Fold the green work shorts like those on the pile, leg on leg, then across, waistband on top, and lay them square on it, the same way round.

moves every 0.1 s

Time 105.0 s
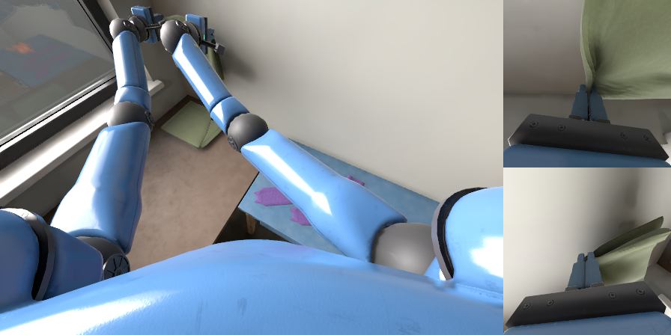C560 R465569434520531593484595472005e500575319 L412569464513516598491598485008e425576330

hold
L500499499500499500500
hold
hold
hold
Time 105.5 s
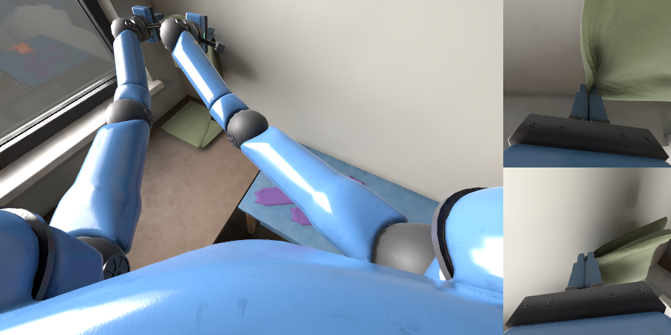C560 R465569434521532593484594471005e500573319 L412569464512516598492598485008e425575331

R501500499
R500503499e500505500 L499502499e500503500
R500508498e500511500 L499508499e500508500
R500514498e500517499 L499514499e500515500
R500519499e500521499 L499520500e500519500
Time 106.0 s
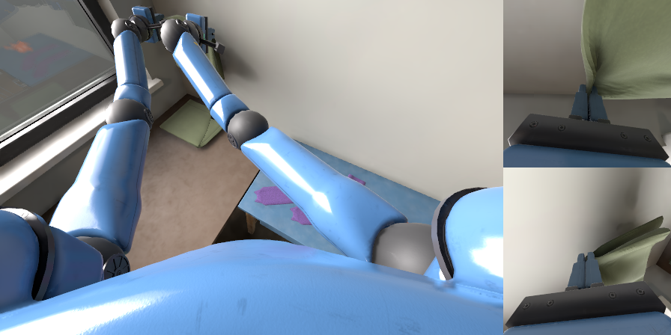C560 R465569434521531593484595471005e500574320 L412569464513516598492598485008e425575331

R500524499e500525499 L499524500e500523500
R500524499e500525499 L499524499e500524500
R500521498e500523499 L499521499e500522500
R501521498e500523499 L500520499e500521500
R501519498e500522500 L500518499e500521500
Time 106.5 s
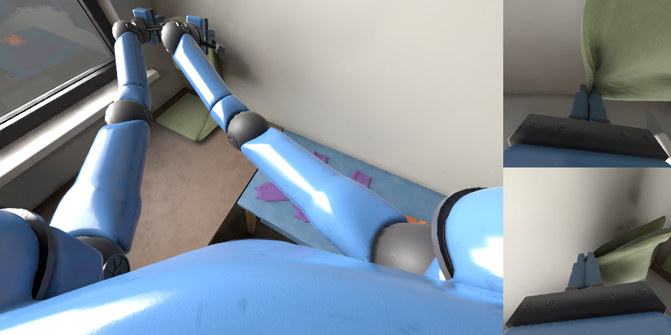C560 R465570434521531593484595471005e501574319 L412570464513516598491598485008e425575331

R501520498e500523500 L500520499e500522500
R500521498e500523499 L499520499e500522500
R500519499e500521500 L499519499e500521500
R500520498e500521500 L499519499e500521500
R500518498e500521500 L499517499e500519500
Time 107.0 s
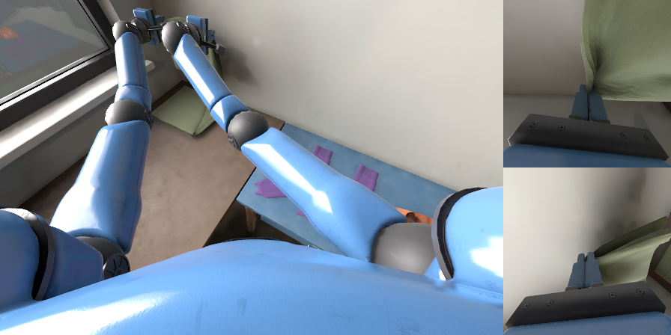C560 R465570434521532593484594471005e501575319 L412571464513516598492598485008e425575331

R500518498e500522500 L499518499e500520500
R501520498e500523500 L499520499e500522500
R501521499e500523500 L500521499e500522500
R500520499e500521500 L500519499e500521500
R500518498e500520500 L499517499e500519500
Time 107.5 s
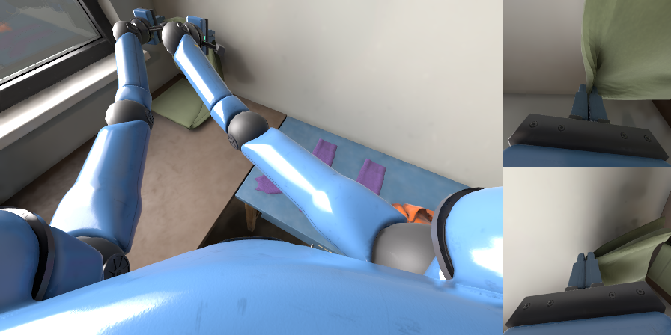C560 R465570434521531593484595471005e501574319 L412571464513516598492598485008e425576331

R500513498e499518500 L499513499e500516500
R500508498e499513500 L499507499e500512501
hold
hold
R501498498
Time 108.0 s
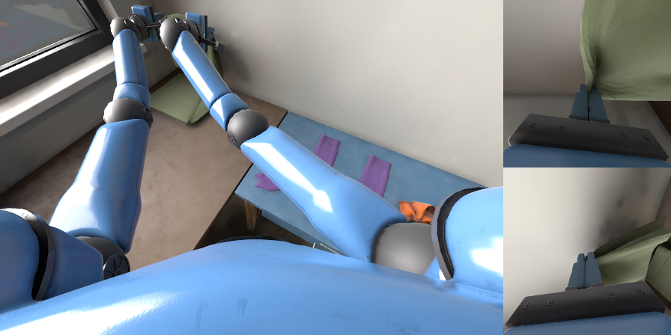C560 R465568434521531593484595471005e500573319 L412568464513516598492598485008e425574331

hold
hold
hold
hold
hold
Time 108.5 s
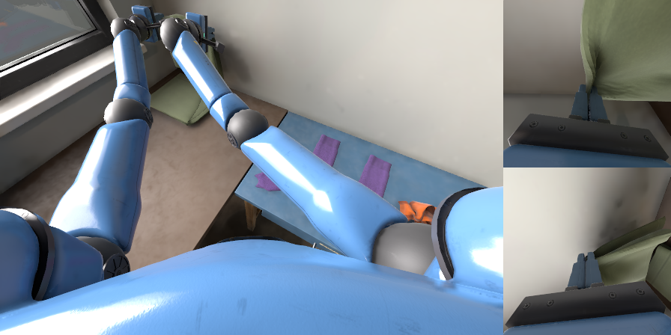C560 R465568434521532593484594471005e500573319 L412569464513516598492598485008e425574331

hold
hold
hold
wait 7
R500504499 L500504500501499501500
R501508499 L500508500501498501500
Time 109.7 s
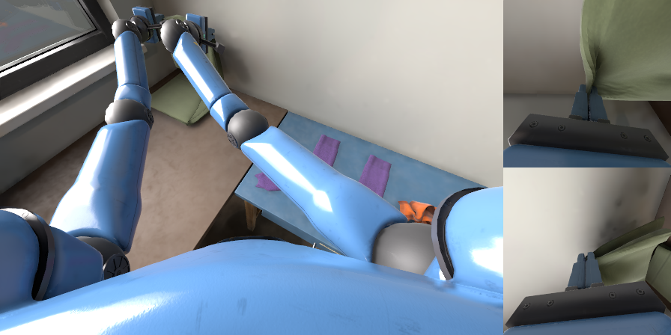C560 R465570434521532593484594471005e500573320 L412570464512516598491598485008e425575331

R501511499 L500511500
R500512498 L499511499500499500500
R498513494500500501500 L497511496498501501500
R496512491499500501500 L495511492497503502500
R495512489498500501500 L494511490497504501500
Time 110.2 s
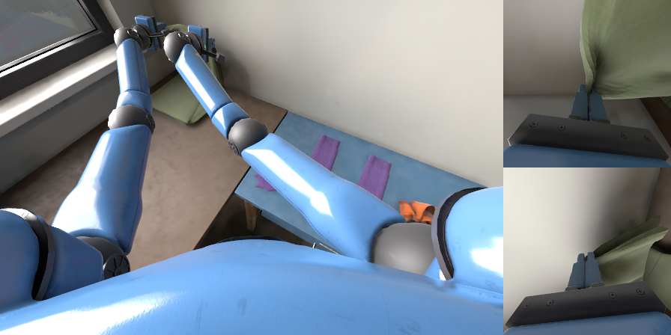C560 R464577432520533592483594470005e500579318 L411576462514520597489598482008e424579330

R494512488 L493512490497504501500
R494512488499501501500 L493512489498504501500
R494513488498501501500 L493513488498504500500
R493513487498500501500 L492513487497504500500
R493513486499500501500 L492513486497504501500
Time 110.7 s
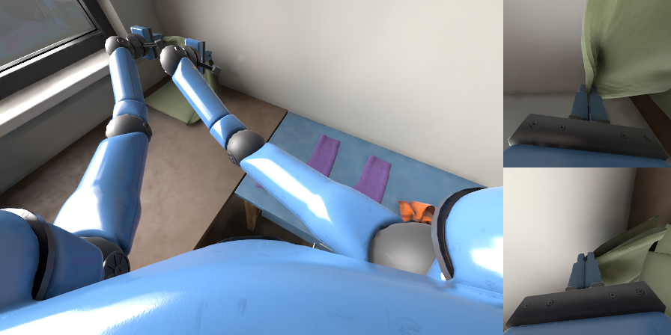C560 R460584426519537591482593467005e499585315 L407584457521525594487597477008e420584327

R493513486499501501500 L492514486497504501500
R493513486498501501500 L492514486496505501500
R493513486498500501500 L492513486496504501500
R493513486498500501500 L492512486497504501500
R494512486 L493513486497504500500
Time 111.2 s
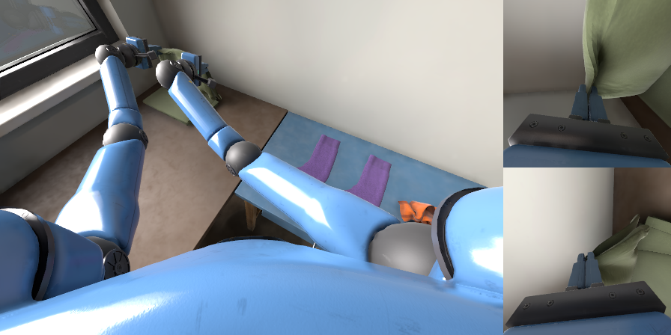C560 R456592418519540590480591464005e498591311 L403591449529531591484595472008e416589324

R493511487499501501500 L492512486497503500500
R493511487498501501500 L493512487497503501500
R494510487498501501500 L493511487497503501500
R495510488498500501500 L493511488497503501500
R494509489499500501500 L494509489497502501500
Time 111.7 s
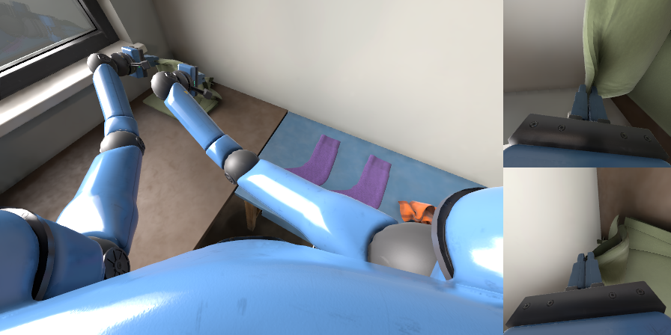C560 R453598412519543588478589461005e496596307 L399598443533537587481593468008e413593321

R495508490499501501500 L495508489498502500500
R496507490499501501500 L495507490498502500500
R496506491 L495507491498501501500
R496504493499500500500 L497504493499501501500
R498502496 L499502496499501500500
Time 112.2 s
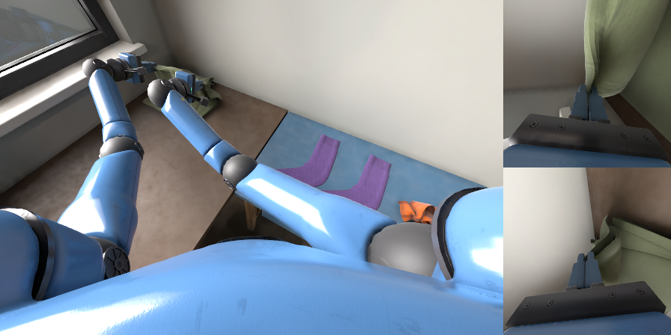C560 R450602408519545587477589459005e495598304 L396602438535540585480592465008e411596319

hold
hold
L500499500
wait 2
R501498499
L500498499
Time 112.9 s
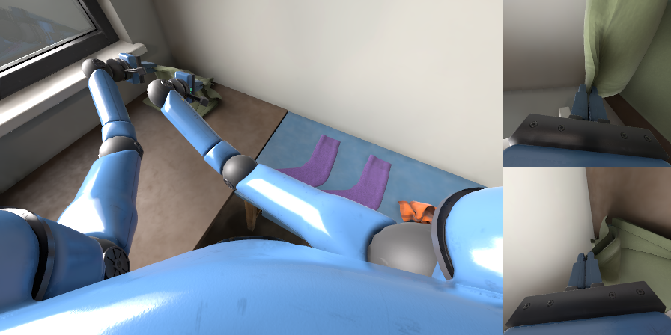C560 R450602407519545587477588459005e495598304 L396602438536540584480591465008e411596319

hold
hold
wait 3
R500499499
R499501497500501501500 L499501498499500500500
R498503495499501501500 L497504495498501501500
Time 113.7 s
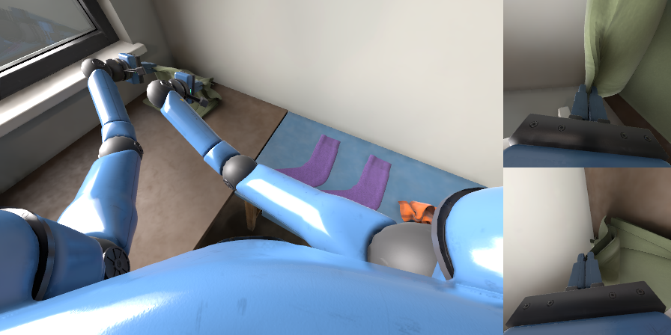C560 R450602407520545587476588459005e495598304 L396602437536541584480591464008e410596318

R497505494499500501500 L496506493
R496507493499500501500 L496507493498502500500
R495508492499500501500 L496508492497502500500
R495509491499500501500 L495509491497502500500
R495510490499500501500 L495510490497502500500
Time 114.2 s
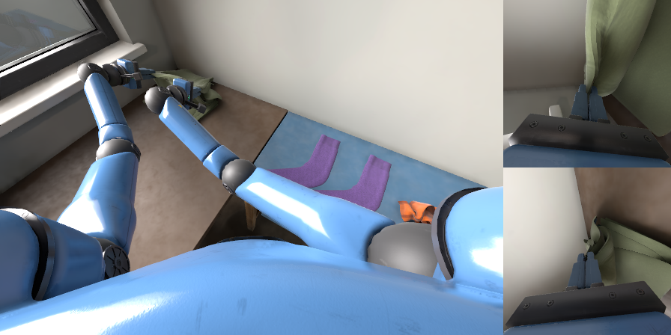C560 R447607403519548586475587457005e495600302 L393607433538545581478589460008e409597317

R494510489498500501500 L494510490497503501500
R494510489 L494511489497503501500
R494511489498500501500 L494510489497503500500
R494511489 L495511489497503500500
R494511489499500501500 L494511489497503500500
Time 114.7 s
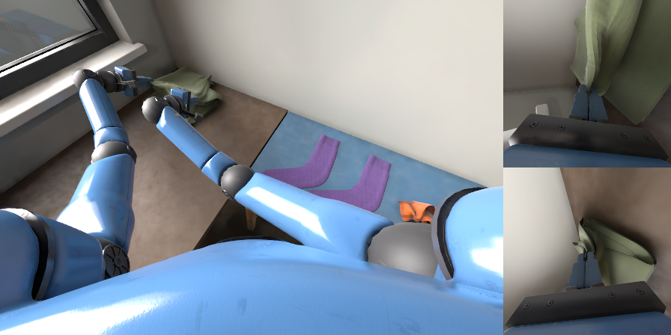C560 R444613397518550584474585455005e494602299 L390614427543550576475587457008e406597315

R495511489499500501500 L494511489497503500500
R495510489498501501500 L494509489497503500500
R495509489498501501500 L495509489497502500500
R495508490499500501500 L495509490497502500500
R495508491499500501500 L495508491497503500500
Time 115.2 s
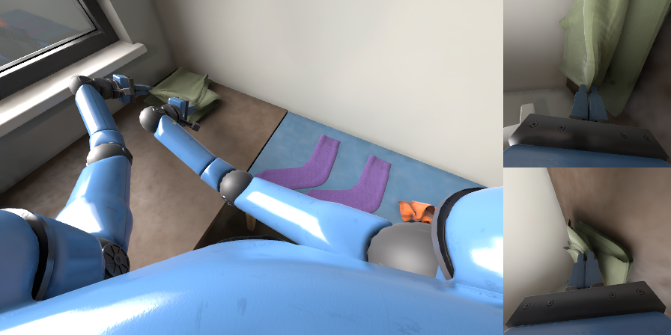C560 R441619392517553583473584453005e493605296 L387619422546554571473584453008e403597314

R496507491499500501500 L495505492497502500500
R496505492499500501500 L496505492497502500500
R497504494 L498505494
R498501496 L499502497
L499500498499500500500
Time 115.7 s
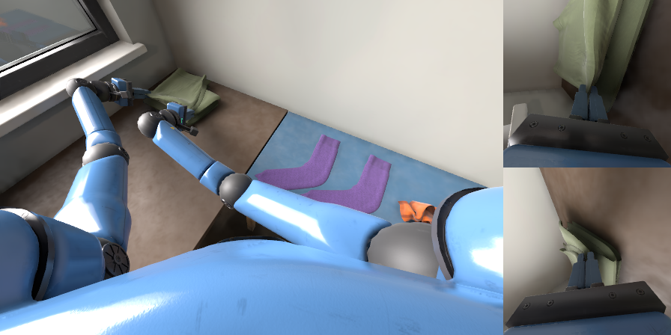C560 R439621389517554582472583452005e493606294 L385622419548556568473583451008e402596313

L500499499
hold
hold
R499500499 L499500499
R498501499499500501500 L498500499
R497501499 L496500499
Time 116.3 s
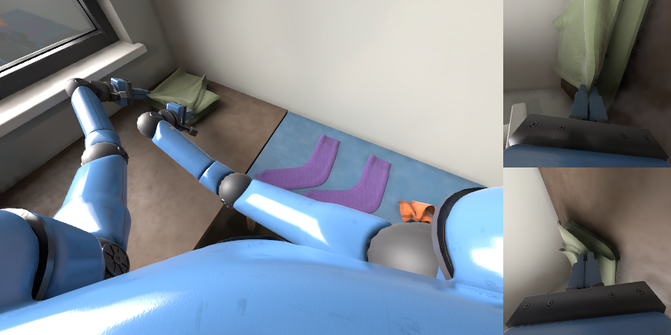C560 R438622388517555582471582451005e492605294 L385622419548556567473583451008e402596313

R497501499498500500500 L496501499499500501500
R496501498498499500500 L496501498
R496502499499499501500 L496501498
R496502499499500501500 L496501498
L497500499
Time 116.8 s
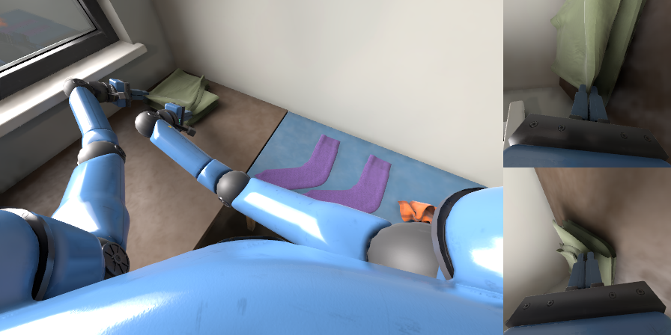C560 R436623388516557581471581449005e491603295 L383623418548557567472582450008e400594313

R499499499
hold
hold
R500500500500500500519 L499500500500500500519
hold
hold
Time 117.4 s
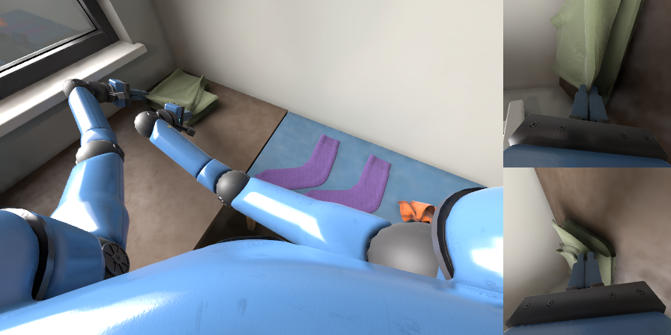C560 R436623388516557581471581449005e491603295 L382623418548557567472582450008e400593313

hold
hold
hold
hold
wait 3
R498499496499499501500 L499499496500500501500
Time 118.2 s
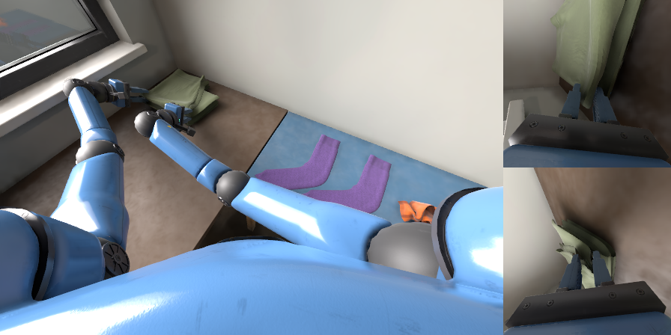C560 R436623388516557581471581449024e491603295 L382623418548557567472582450027e400593313

R497499493497499503500 L497499492499499502500
R496498491496499504500 L495498489
R496497489495498504500 L494496489499499502500
R495497488494498504500 L494496488498498503500
R495496487494499505500 L494495487498498503500
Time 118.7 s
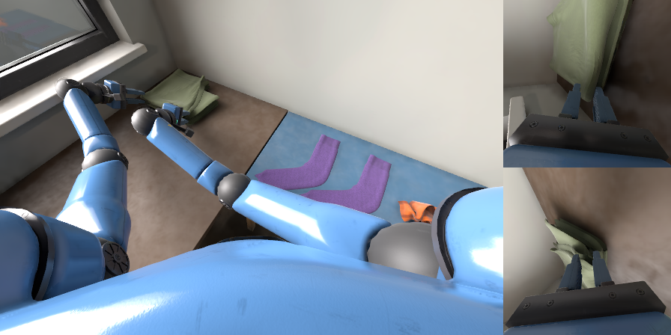C560 R434622383510564576468574441024e492605294 L380621413543560567470580448027e400600310

R496495486494499506500 L494494485498498503500
R498495485493499505500 L494492485498498503500
R499493486493499505500 L496490486499498503500
R500491487494498505500 L497490487499497503500
R501491488495498505500 L499490488498497503500
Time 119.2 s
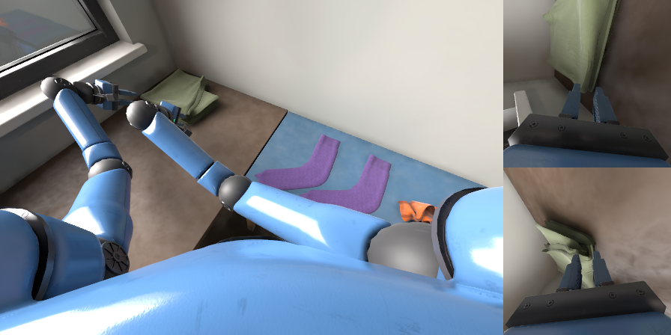C560 R432618375501573568462563432024e492607293 L377617405537565567468576444027e401606306

R502490489496499505500 L500489490498498504500
R503489490496499504500 L500489491498498503500
R503489491497499504500 L500489492498498503500
R503490493498499503500 L501490493
R503492495498499502500 L502492495499499502500
